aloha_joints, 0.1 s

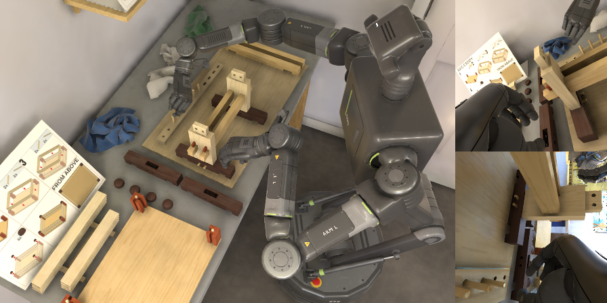R joints 78 43 -84 54 139 -64 -138, 626 -246 109, 60 32 -73, -45 89 3, 10, tips 15 27 124, 16 62 125, 6 43 74, -10 40 66, -21 39 60. L joints 67 26 -66 132 30 -101 68, 409 18 191, 19 -5 -98, -95 25 -20, 26, tips 15 -27 125, 21 -68 126, 4 -67 125, -12 -68 121, -27 -70 109. Torso joints 290. Base. Camera 412 679 1223, 2 -55 -83, -100 2 -3
[1.164, 0.450, -1.160, 2.297, 0.527, -1.761, 1.192, 0.27, 0.015, -0.027, 0.125, 0.021, -0.068, 0.126, 0.004, -0.067, 0.125, -0.012, -0.068, 0.121, -0.027, -0.070, 0.109, 1.365, 0.757, -1.461, 0.950, 2.430, -1.112, -2.415, 0.11, 0.015, 0.027, 0.124, 0.016, 0.062, 0.125, 0.006, 0.043, 0.074, -0.010, 0.040, 0.066, -0.021, 0.039, 0.060, 0.290, 0.000, 0.000, 0.000]

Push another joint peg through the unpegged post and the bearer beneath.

[1.163, 0.451, -1.160, 2.298, 0.527, -1.760, 1.192, 0.27, 0.015, -0.027, 0.125, 0.021, -0.068, 0.126, 0.004, -0.067, 0.125, -0.012, -0.067, 0.121, -0.028, -0.069, 0.110, 1.288, 0.719, -1.354, 0.840, 2.397, -1.181, -2.568, 0.04, 0.016, 0.036, 0.122, 0.016, 0.056, 0.122, 0.006, 0.044, 0.073, -0.010, 0.041, 0.066, -0.021, 0.039, 0.058, 0.291, 0.000, 0.000, 0.000]
